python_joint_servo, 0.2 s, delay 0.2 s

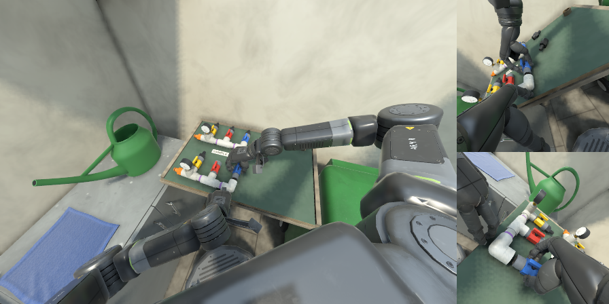R joints 83 63 -111 118 63 -32 17, 393 -191 49, 0 0 -100, 65 76 0, 26, tips 15 24 124, 25 65 125, 7 65 125, -11 43 56, -22 42 51. L joints 32 9 -80 124 2 -100 59, 252 -85 39, 0 0 -100, -90 44 0, 96, tips 15 12 123, 24 -105 125, 6 -106 125, -10 -40 66, -21 -39 60. Torso joints 370. Base. Head -20 49. Camera 65 -30 598, 61 -23 -76, -35 -94 0
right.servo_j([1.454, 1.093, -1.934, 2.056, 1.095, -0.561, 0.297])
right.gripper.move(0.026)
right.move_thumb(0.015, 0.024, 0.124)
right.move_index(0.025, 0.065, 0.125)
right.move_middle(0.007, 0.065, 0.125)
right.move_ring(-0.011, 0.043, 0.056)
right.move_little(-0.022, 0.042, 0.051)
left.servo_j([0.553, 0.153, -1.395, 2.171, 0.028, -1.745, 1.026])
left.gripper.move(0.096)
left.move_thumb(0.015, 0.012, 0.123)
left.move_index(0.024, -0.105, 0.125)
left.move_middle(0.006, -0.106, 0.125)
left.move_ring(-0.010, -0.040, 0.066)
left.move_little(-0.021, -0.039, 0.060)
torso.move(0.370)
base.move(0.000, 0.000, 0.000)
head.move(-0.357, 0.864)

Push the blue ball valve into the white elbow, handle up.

right.servo_j([1.440, 1.092, -1.934, 2.049, 1.079, -0.550, 0.301])
right.gripper.move(0.011)
right.move_thumb(0.020, 0.060, 0.110)
right.move_index(0.021, 0.046, 0.119)
right.move_middle(0.006, 0.048, 0.118)
left.servo_j([0.554, 0.146, -1.393, 2.162, 0.030, -1.741, 1.025])
left.move_thumb(0.015, 0.011, 0.123)
left.move_index(0.023, -0.106, 0.124)
left.move_middle(0.006, -0.107, 0.125)
